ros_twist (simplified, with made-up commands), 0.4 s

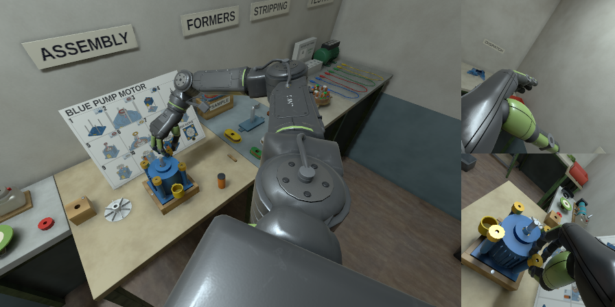R 440 -420 959, 3 7 -100, 35 93 8, 13, tips 14 34 123, 26 62 124, 2 61 124, -11 43 56, -22 42 51. L 433 334 1412, 95 -26 -16, -30 -91 -29, 96, tips 15 12 123, 21 -106 124, 4 -106 125, -13 -107 122, -28 -104 102. Base. Head -65 45. Camera 55 -75 1427, 30 -63 -71, -91 -43 0

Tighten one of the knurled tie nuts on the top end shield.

right_twist: {linear: {x: 0.002, y: 0.006, z: 0.001}, angular: {x: 0.00, y: 0.00, z: 0.00}}
right_gripper: {position: 0.001}
right_thumb: {thumb_x: 0.001, thumb_y: -0.002, thumb_z: 0.000}
right_index: {index_x: -0.003, index_y: -0.007, index_z: -0.003}
right_middle: {middle_x: 0.002, middle_y: 0.009, middle_z: 0.006}
right_ring: {ring_x: 0.000, ring_y: 0.000, ring_z: 0.000}
right_little: {little_x: 0.000, little_y: 0.000, little_z: 0.000}
left_twist: {linear: {x: 0.004, y: 0.007, z: -0.003}, angular: {x: 0.00, y: 0.00, z: 0.00}}
left_gripper: {position: 0.096}
left_thumb: {thumb_x: 0.000, thumb_y: 0.000, thumb_z: 0.000}
left_index: {index_x: 0.000, index_y: 0.000, index_z: 0.000}
left_middle: {middle_x: 0.000, middle_y: 0.000, middle_z: 0.000}
left_ring: {ring_x: 0.000, ring_y: 0.000, ring_z: 0.000}
left_little: {little_x: 0.000, little_y: 0.000, little_z: 0.000}
cmd_vel: {linear: {x: 0.000, y: 0.001}, angular: {z: 0.005}}
head: {pan: 0.00, tilt: 0.00}
